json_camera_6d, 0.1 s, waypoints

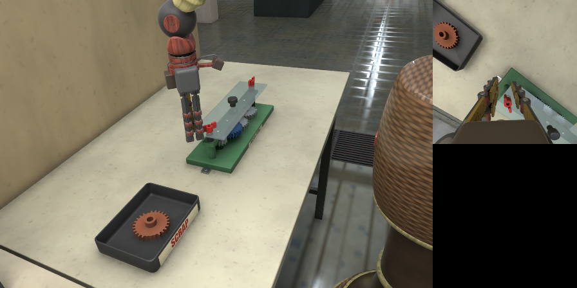R -61 -38 879, 8 83 55, -25 -52 82, 32. Base. Camera 571, -8 -83 -55
{"arm": {"position": [-0.061, -0.038, 0.879], "rotation": [-0.965, 0.204, -0.166, -0.251, -0.521, 0.816], "gripper": 0.032}, "base": [0.000, 0.000, 0.000]}

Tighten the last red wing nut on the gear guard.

{"arm": {"position": [-0.056, -0.032, 0.869], "rotation": [-0.964, 0.199, -0.175, -0.256, -0.520, 0.815], "gripper": 0.032}, "base": [0.000, 0.000, 0.000]}
